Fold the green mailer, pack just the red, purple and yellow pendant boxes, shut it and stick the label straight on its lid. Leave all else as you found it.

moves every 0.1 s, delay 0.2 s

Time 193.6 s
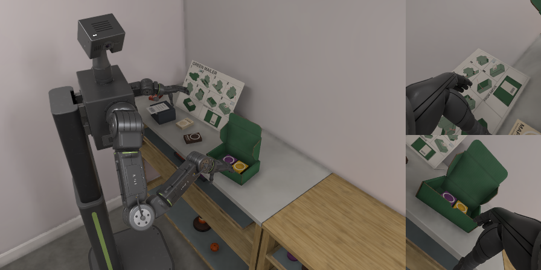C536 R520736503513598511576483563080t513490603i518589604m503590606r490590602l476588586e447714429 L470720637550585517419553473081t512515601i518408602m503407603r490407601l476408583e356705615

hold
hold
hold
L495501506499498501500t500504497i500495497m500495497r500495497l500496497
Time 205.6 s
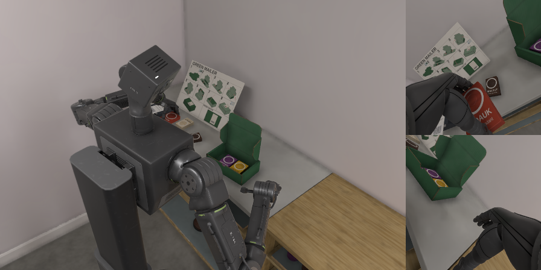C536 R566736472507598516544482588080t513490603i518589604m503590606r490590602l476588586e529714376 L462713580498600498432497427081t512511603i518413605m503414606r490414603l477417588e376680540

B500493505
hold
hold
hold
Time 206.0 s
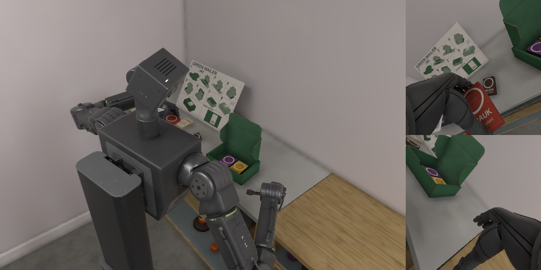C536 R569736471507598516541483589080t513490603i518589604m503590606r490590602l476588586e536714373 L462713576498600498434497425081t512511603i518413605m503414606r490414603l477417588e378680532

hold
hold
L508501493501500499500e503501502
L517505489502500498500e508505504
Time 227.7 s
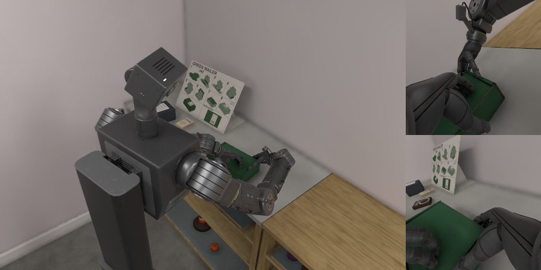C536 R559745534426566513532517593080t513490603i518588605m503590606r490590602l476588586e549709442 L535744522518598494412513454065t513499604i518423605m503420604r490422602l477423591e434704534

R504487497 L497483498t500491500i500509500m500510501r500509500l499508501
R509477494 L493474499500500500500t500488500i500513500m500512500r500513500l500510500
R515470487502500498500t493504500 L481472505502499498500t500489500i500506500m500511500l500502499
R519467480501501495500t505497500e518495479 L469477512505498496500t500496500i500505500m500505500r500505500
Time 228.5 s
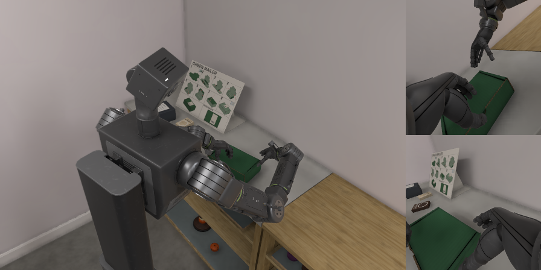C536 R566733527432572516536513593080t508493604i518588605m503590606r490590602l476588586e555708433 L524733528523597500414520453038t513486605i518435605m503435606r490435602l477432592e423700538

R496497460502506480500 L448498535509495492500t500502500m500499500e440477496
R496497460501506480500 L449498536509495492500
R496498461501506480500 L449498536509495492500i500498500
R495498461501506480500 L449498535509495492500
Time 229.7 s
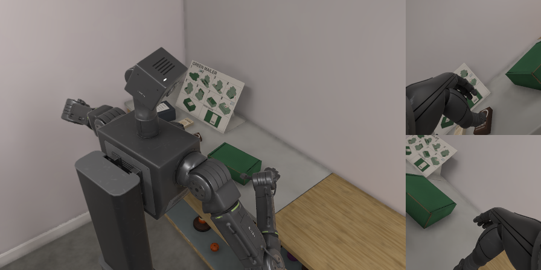C536 R565731486505595530552472581080t512489603i518588605m503590606r490590602l476588586e546712382 L472730566548581535435559452036t513484604i518436605m503436605r490436602l477434592e371673529

R499500486500502493500
hold
hold
R500501499
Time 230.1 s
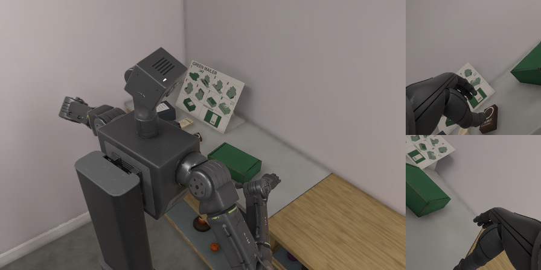C536 R565731478519593530551464578080t512489603i518588605m503589606r490590602l476588586e539712373 L469730568549579537437561452036t513484604i518436605m503436605r490436602l477434592e370671528

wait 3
R500500498 L499499498
R501500498 L499498498
hold
hold
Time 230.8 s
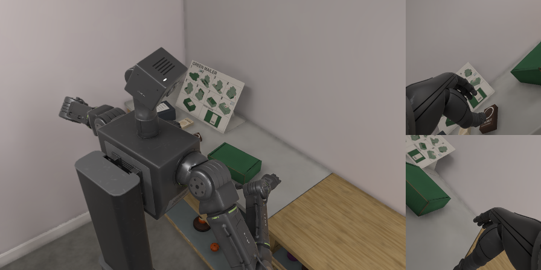C536 R565731478519593530551464578080t512489603i518588605m503589606r490590602l476588586e539712372 L469730568549579537437561452036t513484604i518436605m503436605r490436602l477434592e370671528

hold
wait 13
B500501500
B500506499
R499500499 B500514498
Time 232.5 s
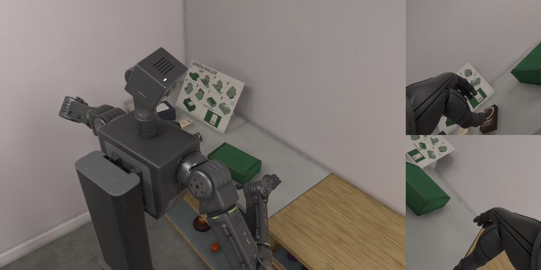C536 R565731478519593530551464578080t512489603i518588605m503589606r490590602l476588586e539712372 L469729568549579537437561452036t513484604i518436605m503436605r490436602l477434592e370670528

B500524497
B500533496
B500540495
B500547494
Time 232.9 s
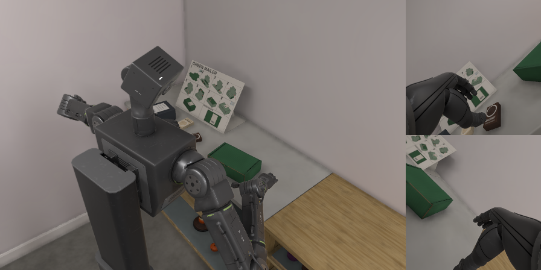C536 R560731481519593530552464578080t512489603i518588605m503589606r490590602l476588586e534712375 L465729572549579537436561453036t513484604i518436605m503436605r490436602l477434592e366670532

B500553493
B499557493
B499560493
B500563492
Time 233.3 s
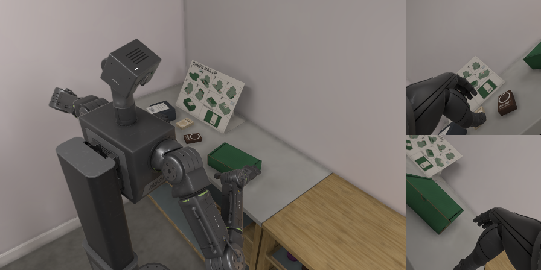C536 R545731493520593530553464577080t512489603i518588605m503589606r490590602l476588586e518712386 L451729586550579535436561454036t513484604i518436605m503436605r490436602l477434592e353670547

B500565491
B500564492
B500562492
B500559493
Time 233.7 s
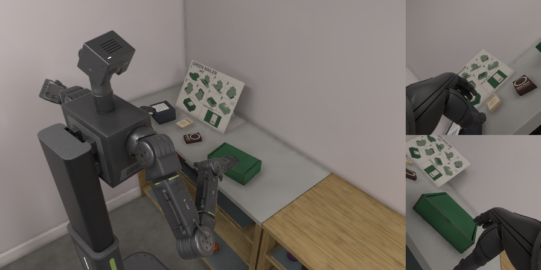C536 R525731508520593529555464575080t512489603i518588605m503589606r490590602l476588586e496712402 L433729603551579534435561455036t513484604i518436605m503436605r490436602l477434592e335670566

B500555493
B500549494
B500542494
B500535496
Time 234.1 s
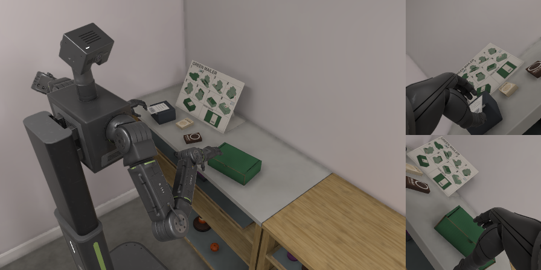C536 R507731523521593529557464574080t512489603i518588605m503589606r490590602l476588586e476712417 L418729620552579533434561457036t513484604i518436605m503436605r490436602l477434592e318670585

B500527497
B500519498
B500510498
hold
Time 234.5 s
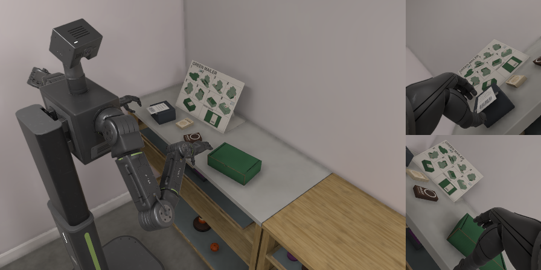C536 R497731531522593528558464574080t512489603i518588605m503589606r490590602l476588586e463711427 L409730629552579532433561458036t513484604i518436605m503436605r490436602l477434592e308670597

hold
hold
hold
hold
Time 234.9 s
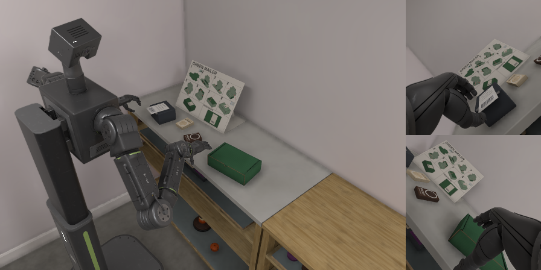C536 R497731531521593528558464573080t512489603i518588605m503589606r490590602l476588586e461711428 L409729630552579532433561458036t513484604i518436605m503436605r490436602l477434592e307670599

hold
hold
hold
hold
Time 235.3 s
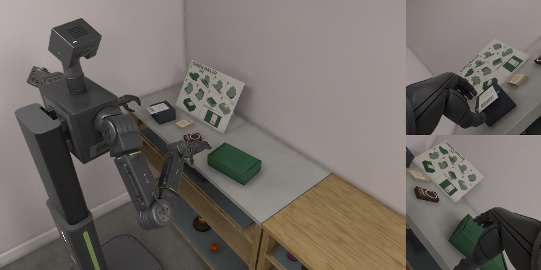C536 R497731532522593528558464573080t512489603i518588605m503589606r490590602l476588586e461712428 L409729630552579532433561458036t513484604i518436605m503436605r490436602l477434592e307670599

hold
hold
hold
hold
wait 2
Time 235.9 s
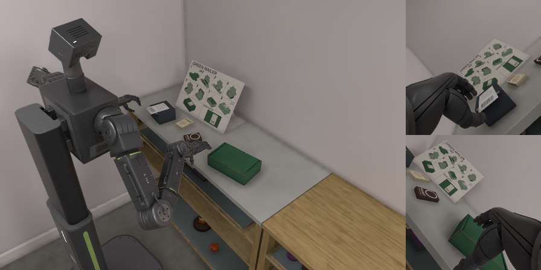C536 R497731531521593528558464573080t512489603i518588605m503589606r490590602l476588586e461712428 L409729630552579532433561458036t513484604i518436605m503436605r490436602l477434592e307670599

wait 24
L500500500
L504506503502500496500
L510513509505500493500
L515521514507500488500
L519526518509500486500
L520525518508500487500
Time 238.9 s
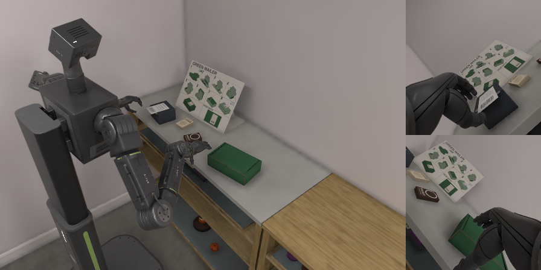C536 R497731531521593528558464573080t512489603i518588605m503589606r490590602l476588586e461712428 L411732632556575535436566460036t513484604i518436605m503436605r490436602l477434592e308675598

L521520516507499491500
L521511514504500495500
L519504512
L516500509
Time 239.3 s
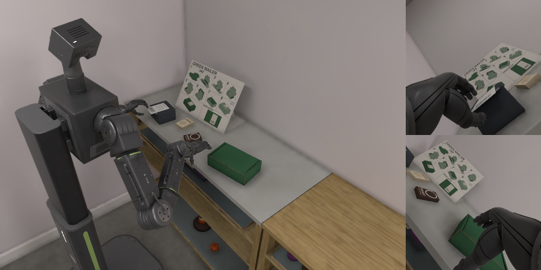C536 R497731532522593528558464573080t512489603i518588605m503589606r490590602l476588586e461712428 L419740639566563541447578467036t513484604i518436605m503436605r490436602l477434592e315694593

L512499507
L507499504
hold
hold
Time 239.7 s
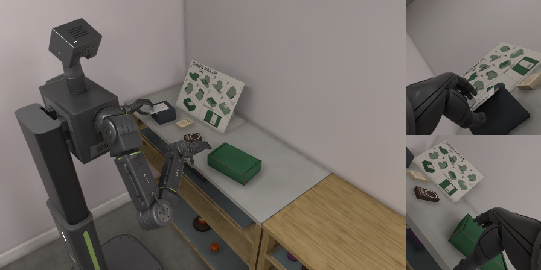C536 R497731531522593528558464573080t512489603i518588605m503589606r490590602l476588586e461712428 L425741643567562542448579467036t513484604i518436605m503436605r490436602l477434592e321699593

Lt500498500i500502500m500503500r500503500l500503500
Lt500495500i500504500m500505500r500505500l500505500
Li500504500m500505500l500505500
Lt500496500i500504500m500505500r500505500l500505500
Lt500496500i500504500m500506500r500505500l500505500
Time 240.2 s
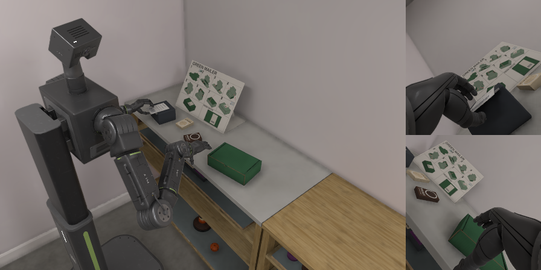C536 R497731531521593528558464573080t512489603i518588605m503589606r490590602l476588586e461712428 L425741643567562542448579467032t513483604i518438605m503438605r490438602l477437592e322699594

Li500504500m500505500l500505500
Lt500496500i500504500m500506500r500505500l500505500
Lt500496500i500504500m500506500r500505500l500505500
Li500504500m500506500l500505500
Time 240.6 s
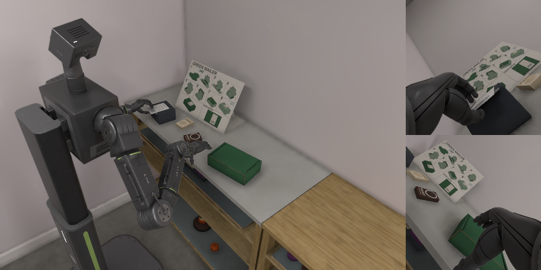C536 R497731531521593528558464573080t512489603i518588605m503589606r490590602l476588586e461712428 L425741643567562542448579467021t513478604i518443605m503445606r490444602l477443592e322699594

Lt499496500i500504500m500506500r500505500l500505500
Lt499496500i500504500m500506500r500505500l500505500
Lt500496500i500504500m500506499r500505500l500505500
Lt500495500i500505500r500505500l500505500
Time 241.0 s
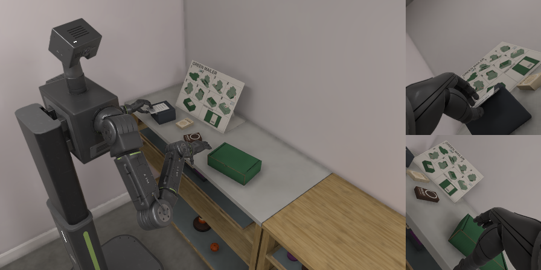C536 R497731531521593528558464573080t512489603i518588605m503589606r490590602l476588586e461712428 L425741643567562542448579467011t513474604i518448605m503452606r490449602l477449592e322699594

Lt500495500i500505500m500501499r500505500l500504500
Lt500494500i500505500l500503500
Lt500499499i500505500
Lt501494498i500502499m501504499r500504500l500503500
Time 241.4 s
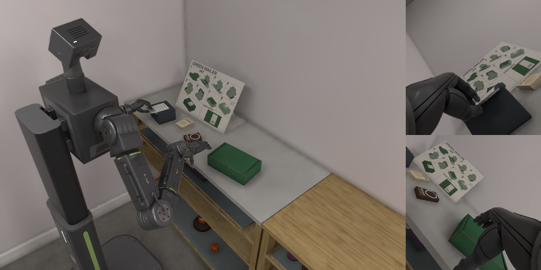C536 R497731531522593528558464573080t512489603i518588605m503589606r490590602l476588586e461712428 L425740643567562542448579468004t512470605i518453605m503455606r490456602l477455592e322699594

Lt501488496i499504498m501506498r500502499l500503500
Lt502481492i499506496m501506497r500502499
Lt502481493i499507497m500506497r501503498
Li500508496m500508496
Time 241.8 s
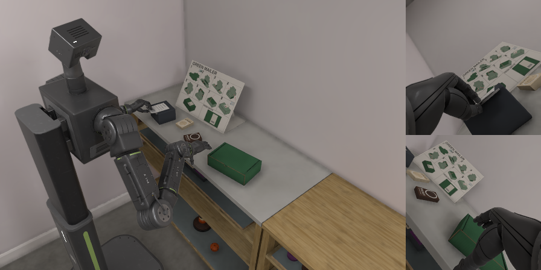C536 R497731531521593528558464573080t512489603i518588605m503589606r490590602l476588586e461712428 L425740643567561542448579468001t512469605i518456605m503455606r489458603l477458592e322699594

Lt502485494
hold
hold
hold
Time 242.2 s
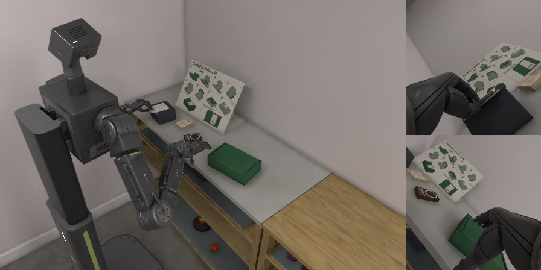C536 R497731531521593528558464573080t512489603i518588605m503589606r490590602l476588586e461712428 L425740643567561542448579468000t512466604i518456604m503455606r490457602l477459592e322699594

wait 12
L498499498
L497495497t502486494i499507497m501509495r500504498
L494489496499500501500
L491483494498499502500
L488476493497499504500
L489471492496500505500
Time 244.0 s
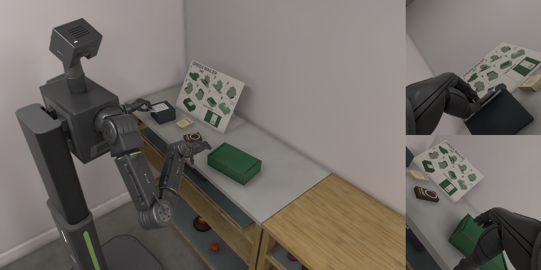C536 R497731532521594528558465573080t512489603i518588605m503589606r490590602l476588586e461712428 L425739643567562542447579468000t513465603i518456604m503456605r489458602l477459592e320698594

L489466492496500506500t501489496i499509496m501506497r500499501
L489463490497501505500
L495463484
L504465478500500500500
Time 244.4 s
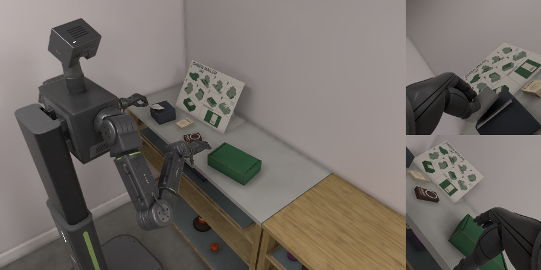C536 R497731531522593528558464573080t512489603i518588605m503589606r490590602l476588586e461712428 L421729640563567540443574464000t513464603i517455605m503457605r490461601l477459592e314690595

L517474475501500498500
L524483477502500497500e511510504
L520491485
L510496493
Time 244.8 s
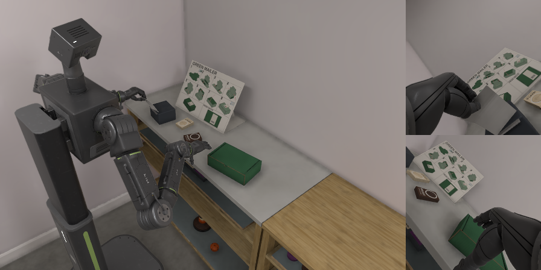C536 R497731531522593528558464573080t512489603i518588605m503589606r490590602l476588586e461712428 L421718634561569539442573463000t513464603i516455605m503457605r490460601l477459592e311680598

hold
hold
hold
hold
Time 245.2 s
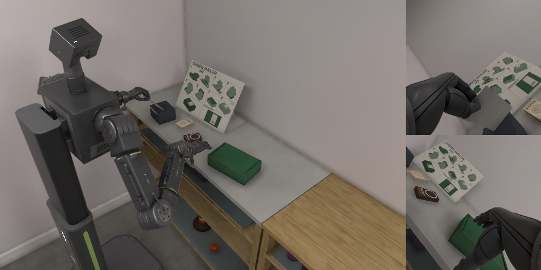C536 R497731532521593528558465573080t512489603i518588605m503589606r490590602l476588586e461712428 L427715630563567540443574464000t513464603i516455605m503457605r490460601l477459592e314683599

hold
hold
hold
Lt500489496r500501500
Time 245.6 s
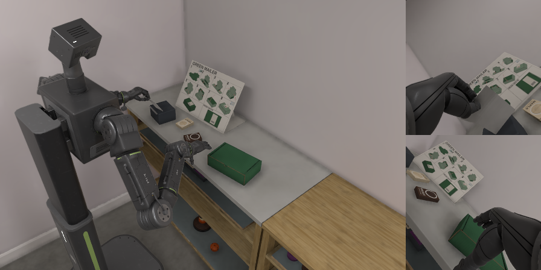C536 R497731531521593528558464573080t512489603i518588605m503589606r490590602l476588586e461711428 L426715630563567540443574464000t513464603i516455605m503457605r490460601l477459592e314683599

hold
hold
hold
hold
hold
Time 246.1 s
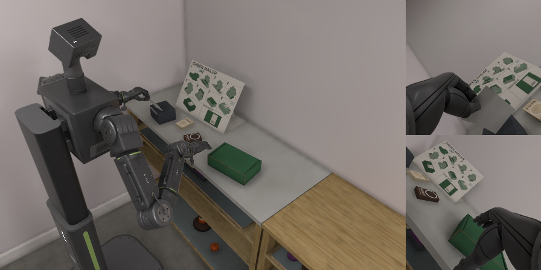C536 R497731531522593528558464573080t512489603i518588605m503589606r490590602l476588586e461711428 L426715630563567540443574464000t512464603i516455605m503457605r490460601l477459592e314683599

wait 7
Lt499490496i501510496r500501500
hold
hold
Li499508497
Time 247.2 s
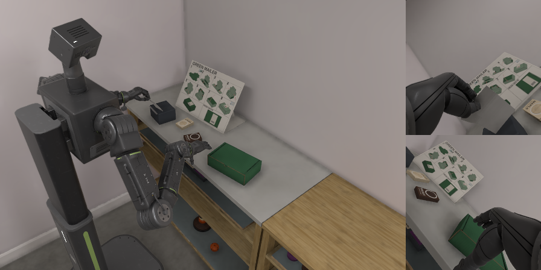C536 R497731531521593528558464573080t512489603i518588605m503589606r490590602l476588586e461711428 L426715630563567540443574464000t513464604i518455605m503457605r490461602l477459592e314683599

hold
hold
hold
hold
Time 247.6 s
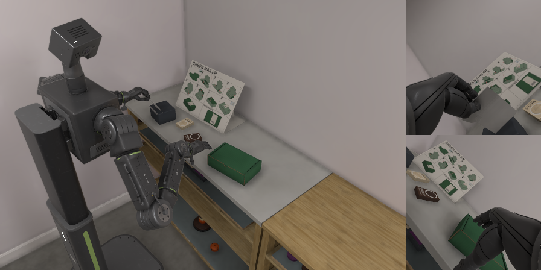C536 R497731531521593528558464573080t512489603i518588605m503589606r490590602l476588586e461711428 L426715630563567540443574464000t512465604i519456605m503457605r490461602l477459592e314683599

hold
B500496501
B500488503
B501478505
B501468508
B501459510
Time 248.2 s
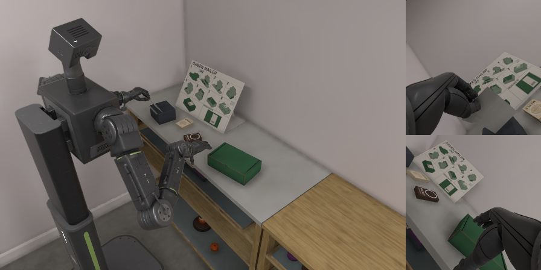C536 R497731531522593528557464574080t512489603i518588605m503589606r490590602l476588586e463711427 L427716630563567540444574464000t512465604i519456605m503457605r490461602l477459592e315683597

B502452511
B502446513
B502441514
B502437515
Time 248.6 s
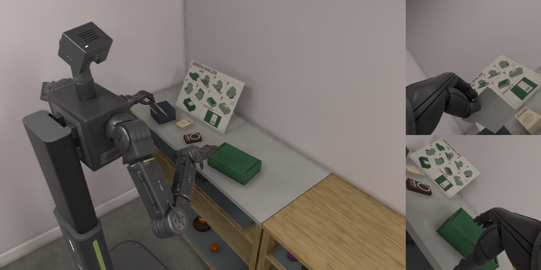C536 R509731522521593529556464575080t512489603i518588605m503589606r490590602l476588586e477711418 L436715619562567542445574463000t512465604i519456605m503457605r490461602l477459592e324683584

B503435516
B503433517
B503433516
B503435516
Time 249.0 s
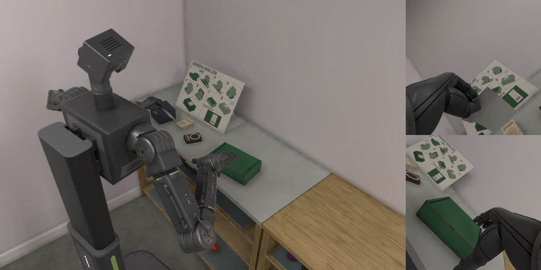C536 R528731510519593530552464578080t512489603i518588605m503589606r490590602l476588586e500711405 L450715604560567544446574460000t512465604i519456605m503457605r490461602l477459592e340683564

B502438515
B502442514
B502448512
B502455511
